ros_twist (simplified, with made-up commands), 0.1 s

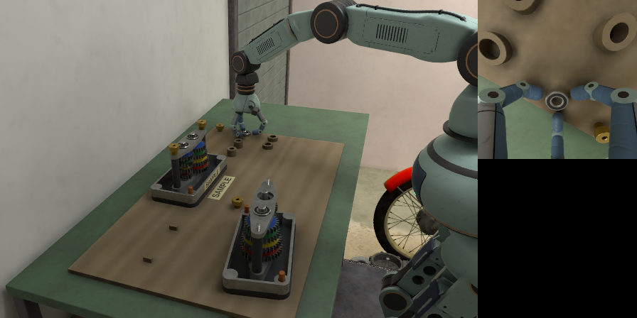R 615 -272 775, 0 0 -100, 99 12 0, 44, tips 0 -30 132, 26 15 132, -26 15 132. Base. Camera 197 990 1353, 30 -84 -45, -94 -33 -1

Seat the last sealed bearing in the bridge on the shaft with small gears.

twist: {linear: {x: 0.000, y: 0.000, z: 0.000}, angular: {x: 0.00, y: 0.00, z: 0.00}}
gripper: {position: 0.036}
thumb: {thumb_x: 0.000, thumb_y: 0.016, thumb_z: 0.000}
index: {index_x: -0.021, index_y: -0.010, index_z: -0.001}
middle: {middle_x: 0.021, middle_y: -0.016, middle_z: -0.001}
cmd_vel: {linear: {x: 0.000, y: 0.000}, angular: {z: 0.00}}
